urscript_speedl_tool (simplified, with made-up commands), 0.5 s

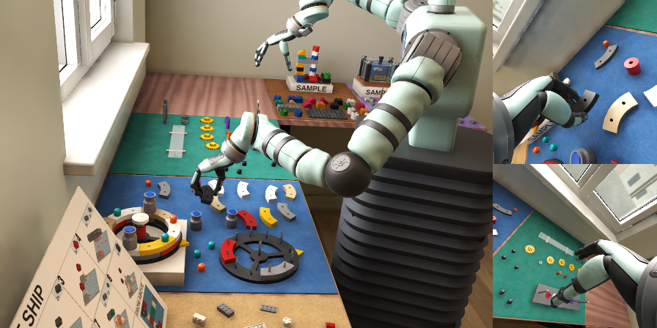R 112 372 1480, 0 100 0, -96 0 26, 81, tips 13 -10 103, 18 89 104, 3 90 105. L -47 610 1100, -1 100 0, 98 1 18, 22, tips 12 -23 104, 18 -56 105, 3 -57 105. Base. Camera 1428, 3 43 90, 100 -8 0

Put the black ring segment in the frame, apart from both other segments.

right: speedl(in_tool([0.000, 0.000, 0.000, 0.00, 0.00, 0.00]), a=5)
right: rq_move(0)
right: set_thumb([0.000, 0.000, 0.000])
right: set_index([0.000, 0.000, 0.000])
right: set_middle([0.000, 0.000, 0.000])
left: speedl(in_tool([-0.106, 0.106, -0.005, 0.00, 0.01, -0.66]), a=5)
left: rq_move(234)
left: set_thumb([0.000, 0.000, 0.000])
left: set_index([0.000, 0.000, 0.000])
left: set_middle([0.000, 0.000, 0.000])
set_base([0.000, 0.000, 0.000])
